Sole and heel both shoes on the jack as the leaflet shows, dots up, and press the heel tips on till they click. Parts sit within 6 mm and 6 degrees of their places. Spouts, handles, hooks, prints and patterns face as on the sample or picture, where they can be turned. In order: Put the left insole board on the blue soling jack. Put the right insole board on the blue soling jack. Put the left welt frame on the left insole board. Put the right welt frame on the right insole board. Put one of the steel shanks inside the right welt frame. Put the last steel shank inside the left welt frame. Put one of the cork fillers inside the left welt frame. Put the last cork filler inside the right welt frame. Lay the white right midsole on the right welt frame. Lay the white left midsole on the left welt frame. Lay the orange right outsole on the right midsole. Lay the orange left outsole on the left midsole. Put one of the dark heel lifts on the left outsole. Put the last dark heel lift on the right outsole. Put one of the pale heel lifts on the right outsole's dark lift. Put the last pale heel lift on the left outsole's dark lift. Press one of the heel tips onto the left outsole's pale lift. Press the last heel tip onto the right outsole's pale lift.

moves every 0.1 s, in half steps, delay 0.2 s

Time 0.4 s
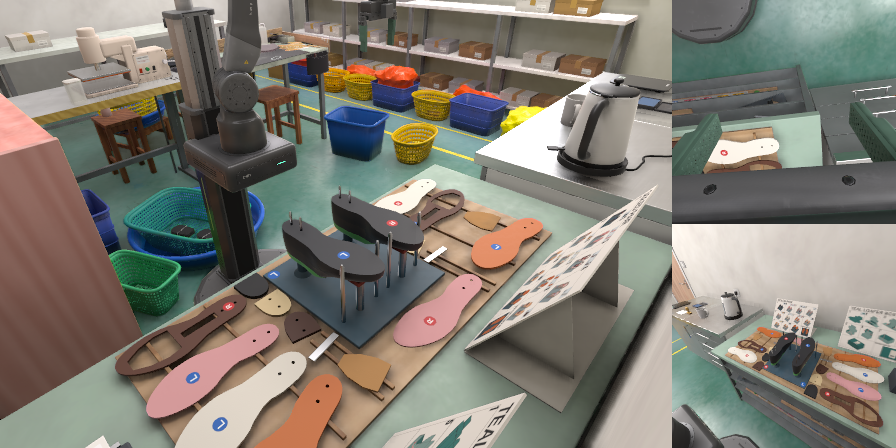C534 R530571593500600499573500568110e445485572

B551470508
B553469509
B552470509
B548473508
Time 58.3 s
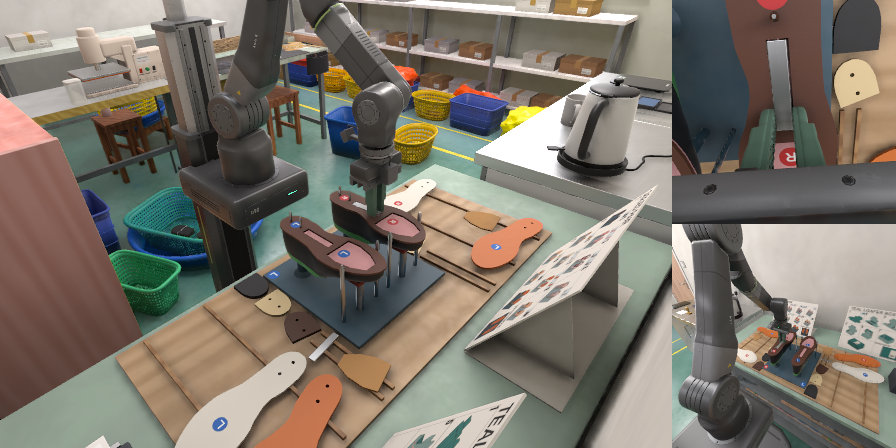C534 R518624444500600500570500571014e478495489

hold
R498500501500500500509
hold
R498500501
hold
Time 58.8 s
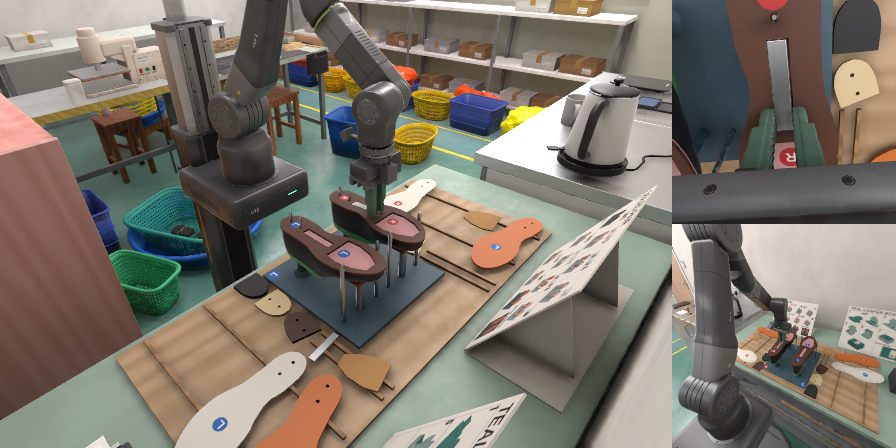C534 R518624445500600500570500571018e478495489

hold
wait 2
R498486501
R496468495500496500500
R489446483500486500500
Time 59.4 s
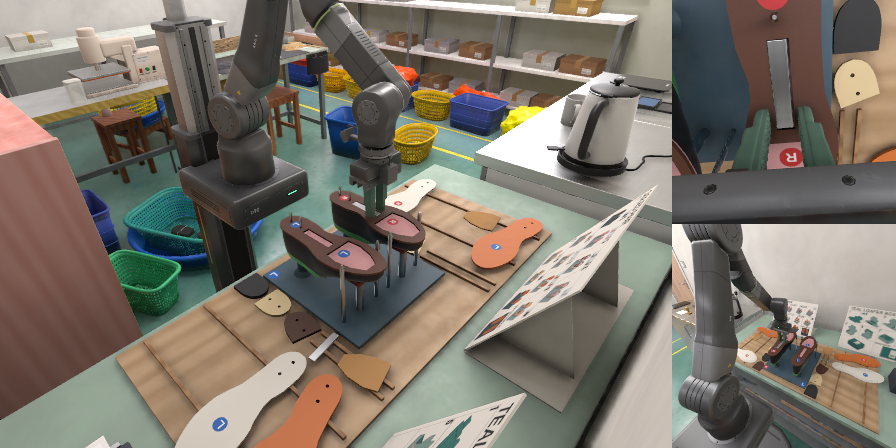C534 R518624444500600500570500571023e477495490

R482434464500474500500
R472436440500456500500
R462446420500442500500
R456464410500434500500
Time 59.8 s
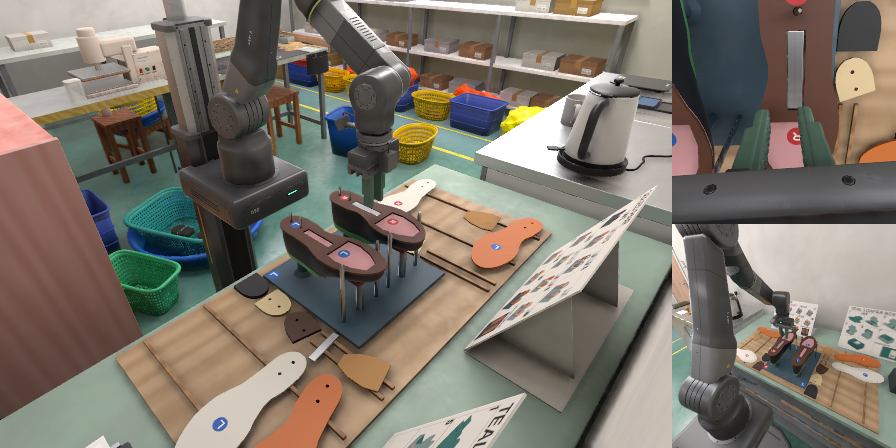C534 R516613439501600500560500580023e470491490

R455480408498430501500
R457496405498430501500
R457510405498430501500
R457524405500430500500
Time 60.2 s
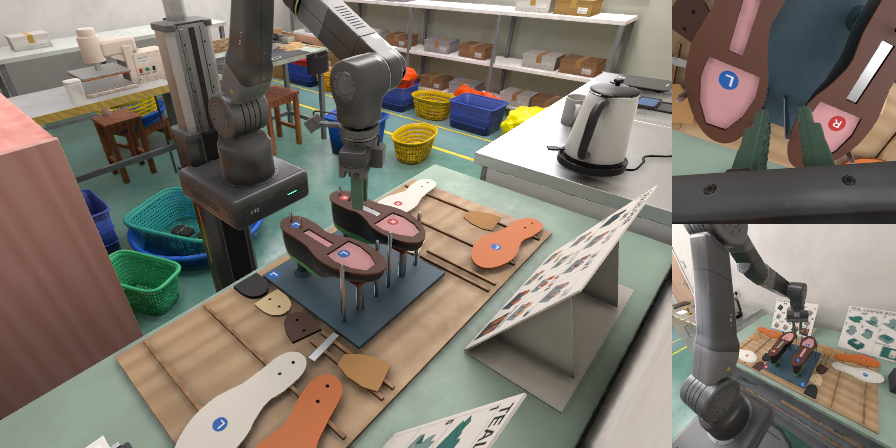C534 R507606419501600500515500599023e467493481

R458536409498430501500
R460554413498434501500
R462568418498438501500
R466586430498446501500
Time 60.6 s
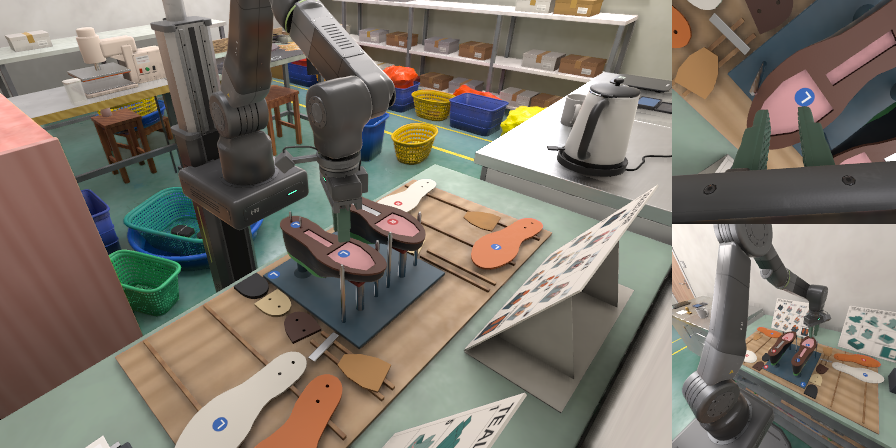C534 R498612399500600501464500593023e469501466

R471600443498456501500
R481604462498470501500
R489596478499482498500
R496570491499490498500
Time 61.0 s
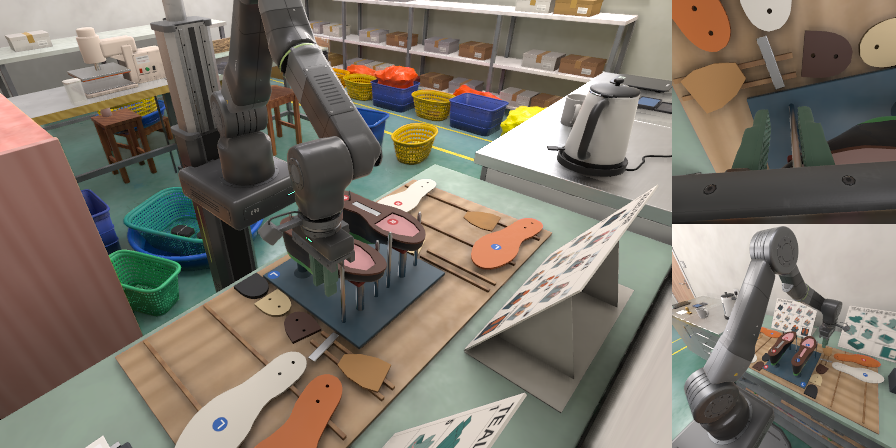C534 R491632385500600501433499575023e472514450

R497544499
R499518503498500501500
R499504503
R501498502
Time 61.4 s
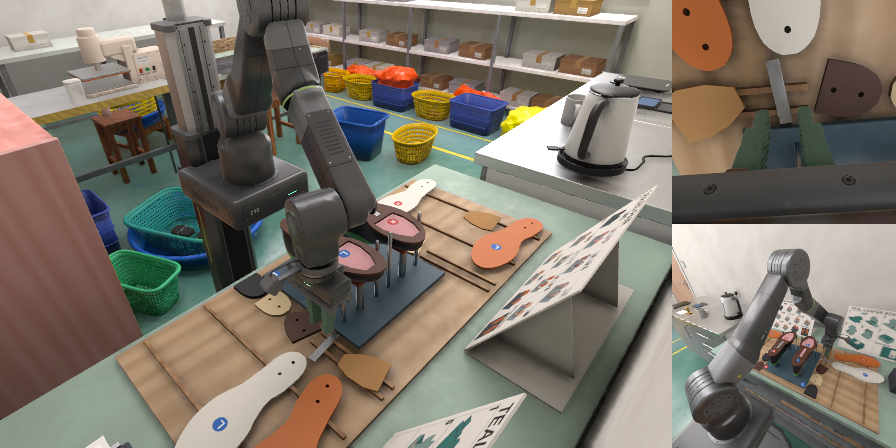C534 R490646382500600501429500570023e474520444

hold
hold
hold
R501498504
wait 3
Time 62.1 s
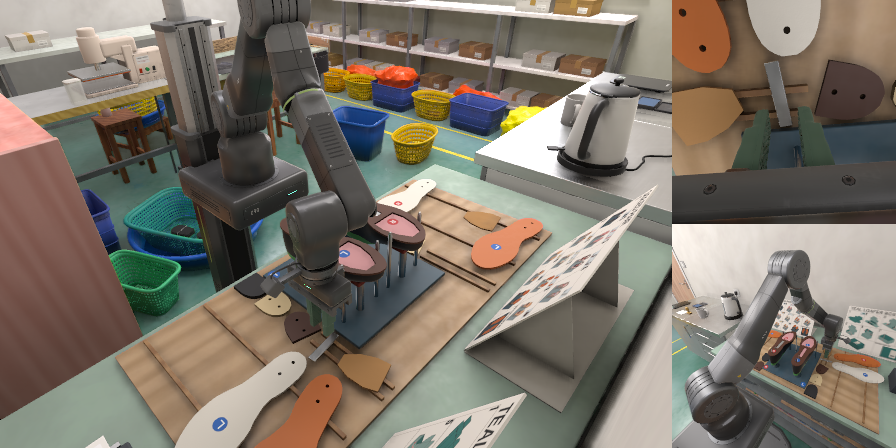C534 R490646382500600500429500570023e474520445

R501518497500488500500
R501538491500476500500
R502550493500480500500
R499544498
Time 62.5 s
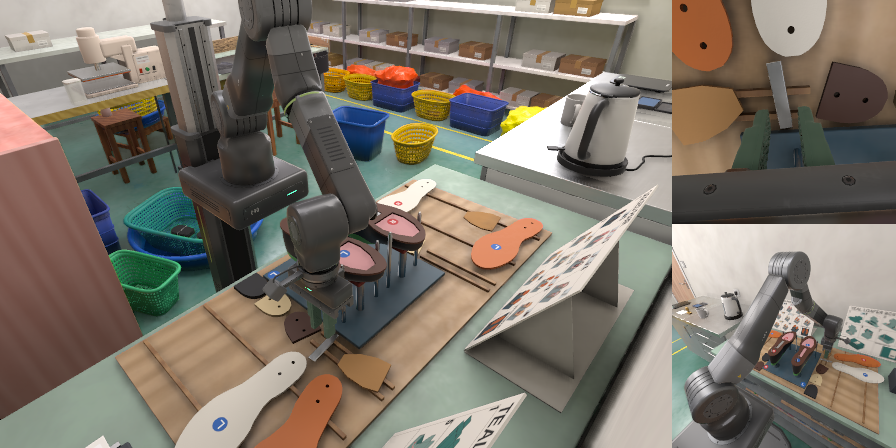C534 R491650381500600500423500564023e475523442

R499528503
R499512503
R501502502
hold
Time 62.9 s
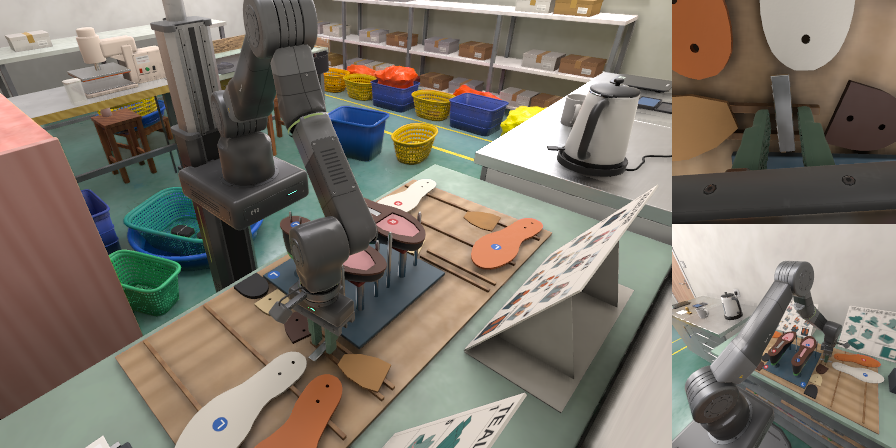C534 R490657381500600501421500561023e477527439

hold
R499498503500500500497
R499498503500500500496
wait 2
R500498500498500501497
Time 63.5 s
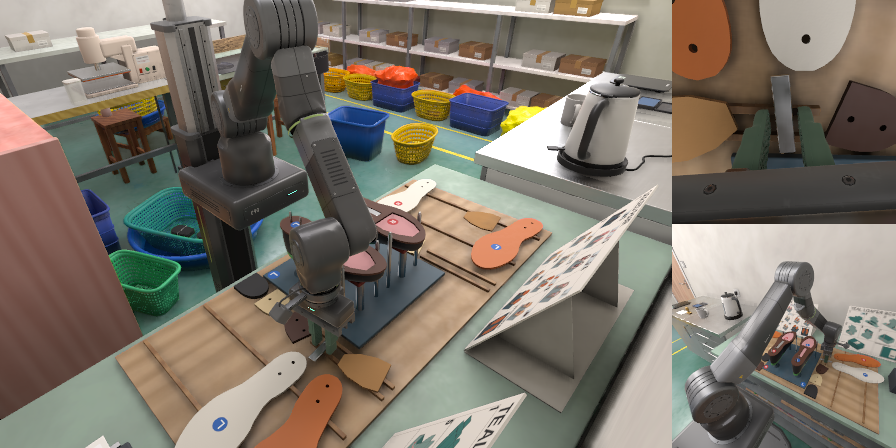C534 R490657381500600501421500561019e477527439

hold
R501498502500500500497
hold
R499498503500500500497
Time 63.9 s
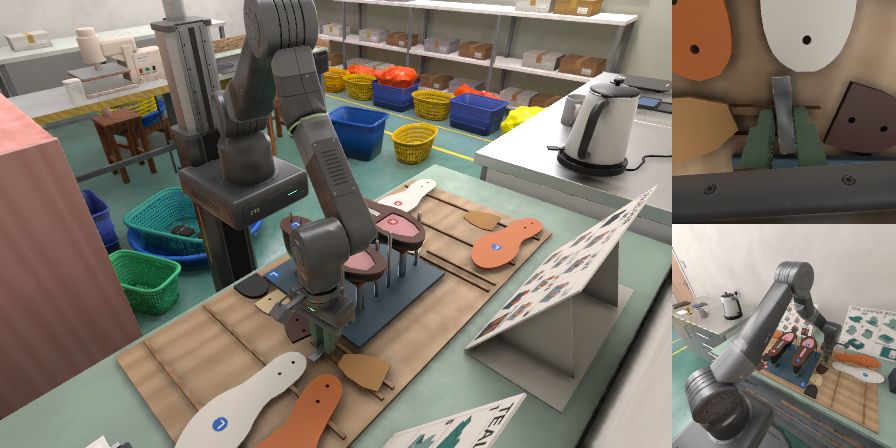C534 R491657381500600500421500561014e477527439

hold
hold
hold
R501484502
R501466502
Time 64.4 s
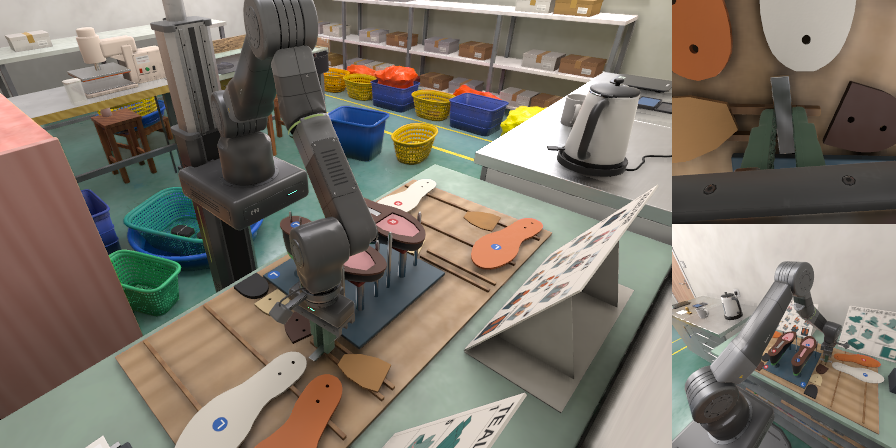C534 R490657381500600500421500561014e477527439

R499436503
R500412504
R500390504500502500500
R498382507500506500500
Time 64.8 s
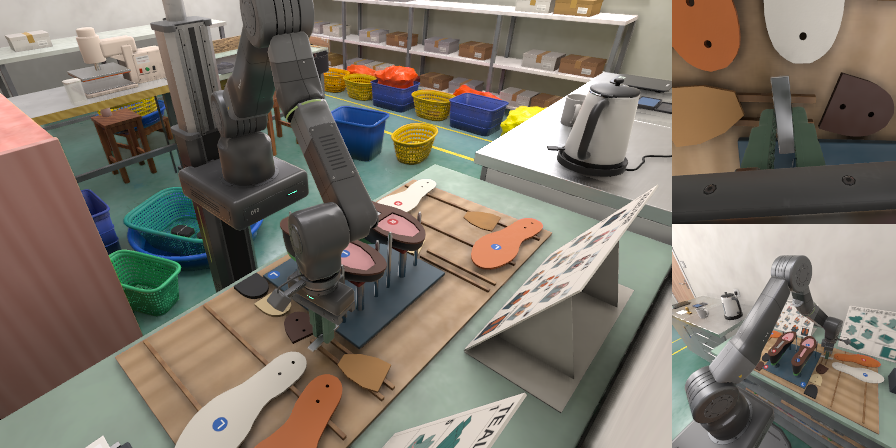C534 R491645381500600500421500561014e474520444

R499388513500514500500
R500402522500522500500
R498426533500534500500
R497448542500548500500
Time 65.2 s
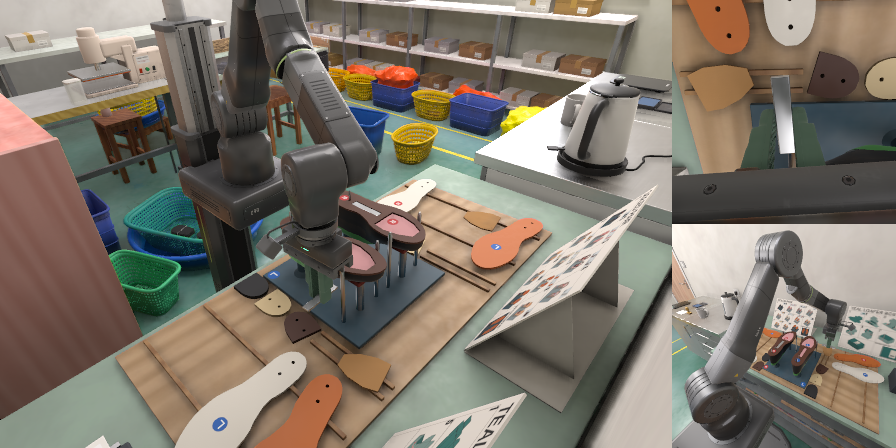C534 R490622383500600500427500569014e469508455

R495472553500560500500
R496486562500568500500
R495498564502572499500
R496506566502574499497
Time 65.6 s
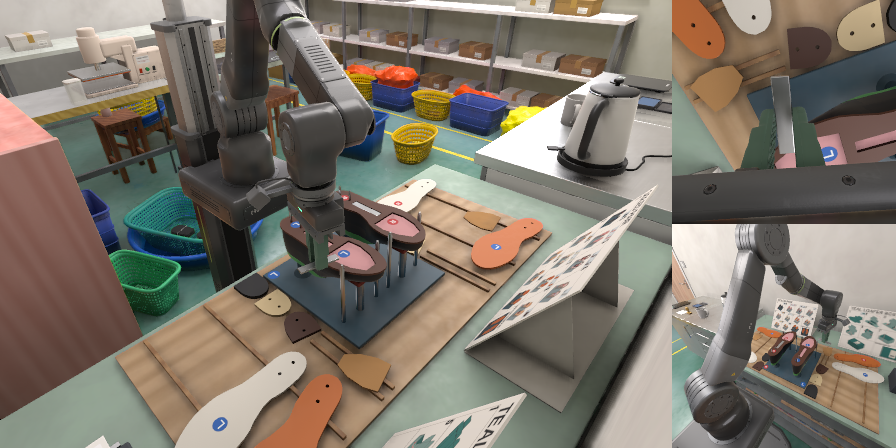C534 R490614394500600499462500592011e466500465

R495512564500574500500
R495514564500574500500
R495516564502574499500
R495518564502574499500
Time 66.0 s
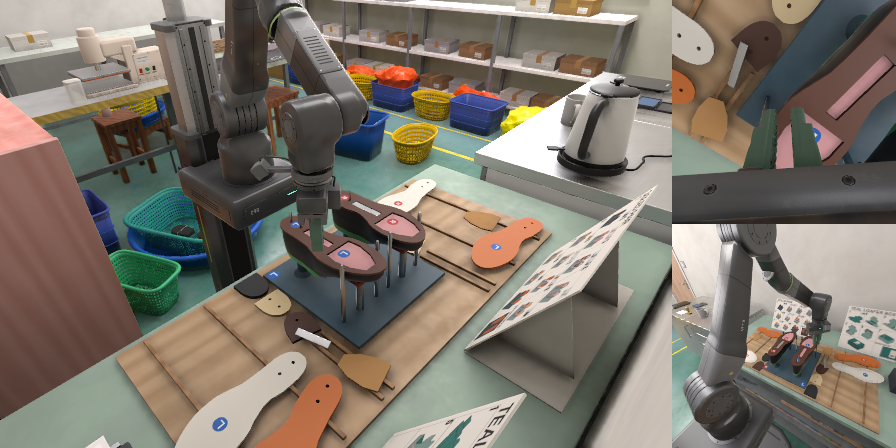C534 R489617407500600500515500599011e464496472

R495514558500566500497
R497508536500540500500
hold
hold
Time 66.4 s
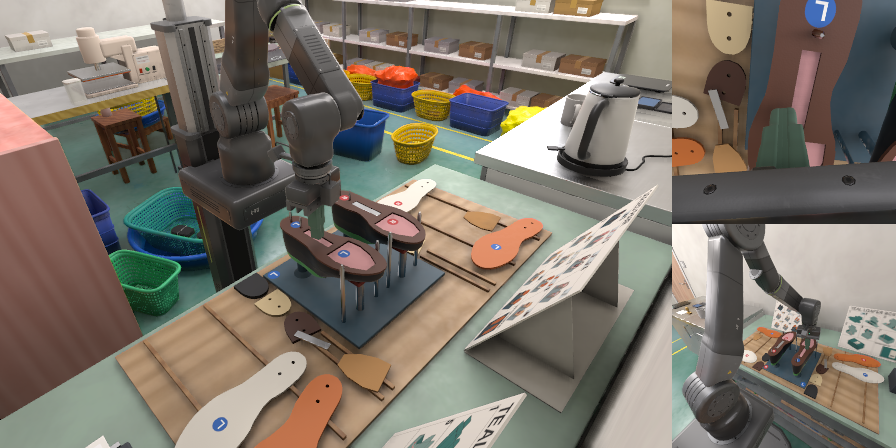C534 R488620418500600500556500583000e464494477

R496498489500498500524
R491496476
R483498451500494500500
R475504426500492500500
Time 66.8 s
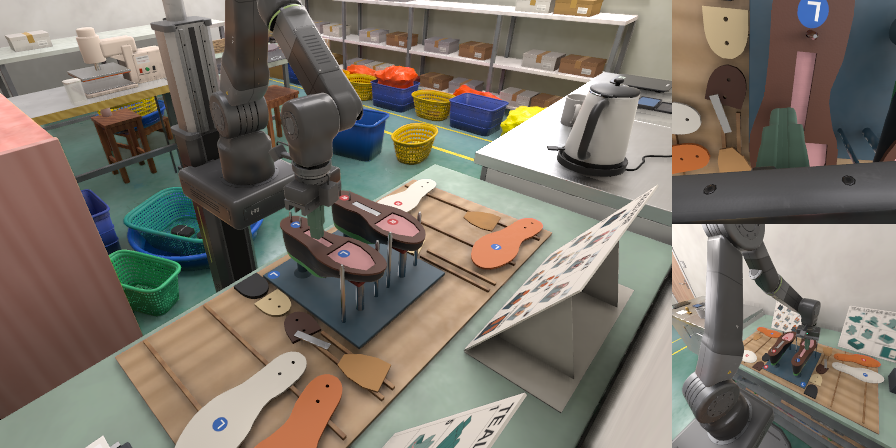C534 R487620416500600500556500583000e464494476

R470520411500490500500
R471536408498490501500
R474558422498492501500
R481574441498494501500
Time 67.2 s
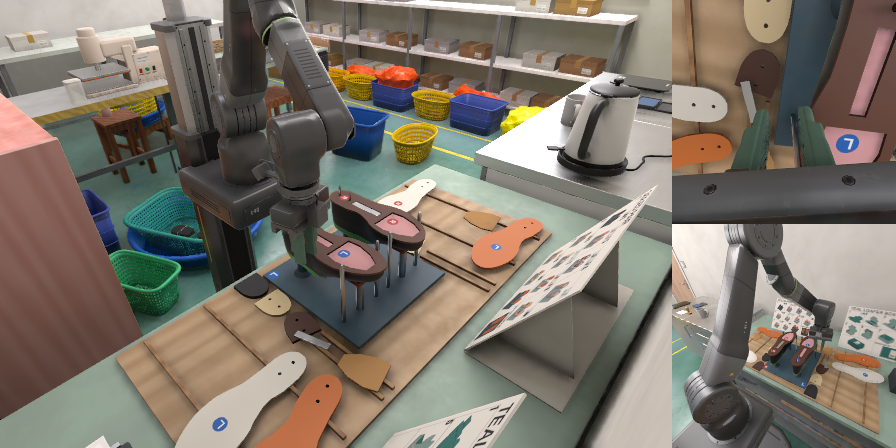C534 R482624398500600500551500586024e464501463

R487584462500496500500
R493580481500496500500
R497560493
R499536498
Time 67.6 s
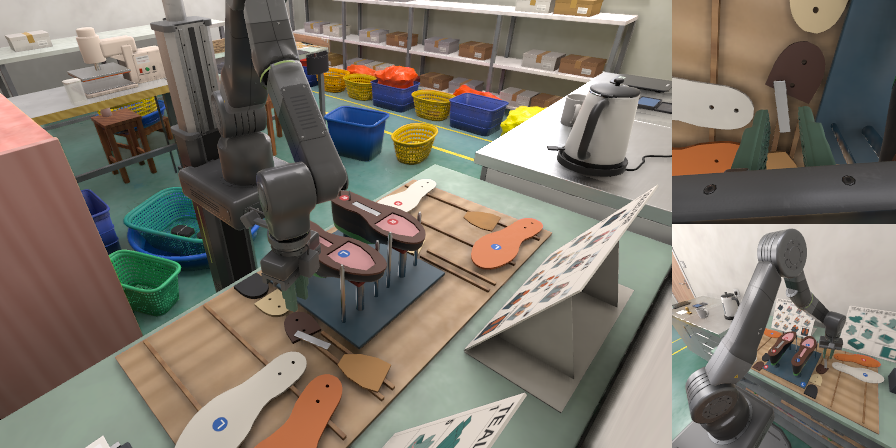C534 R479641388500600501548499588024e467513449

R499516503
hold
hold
R501498502
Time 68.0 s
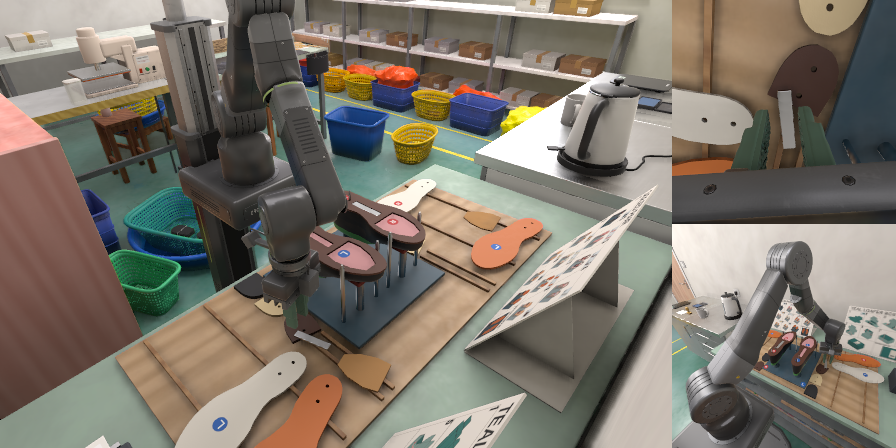C534 R478646388500600500547500588024e468516446

R501502502
R501520502
R499538503498500501500
R499546503
R499544503
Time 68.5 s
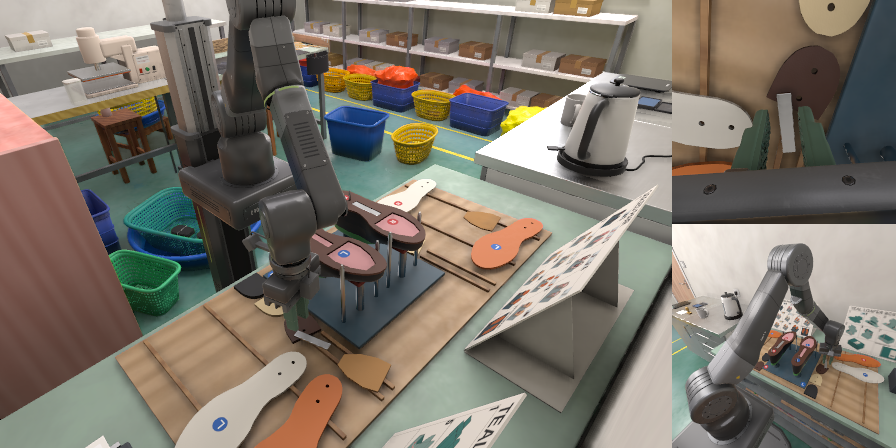C534 R478650388500600500547500588024e470518444

R501530502
R501514502
hold
hold
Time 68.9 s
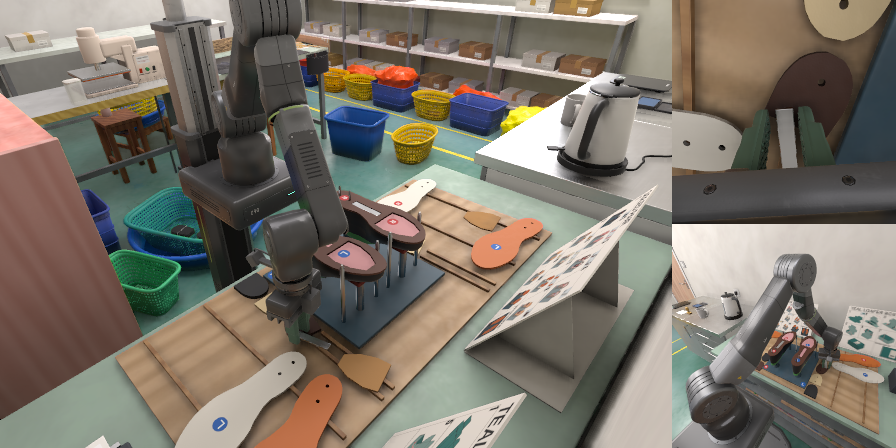C534 R479657388500600500547500588024e471522441

hold
R499498503500500500497
R499498503500500500496
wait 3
R501498502500500500497
hold
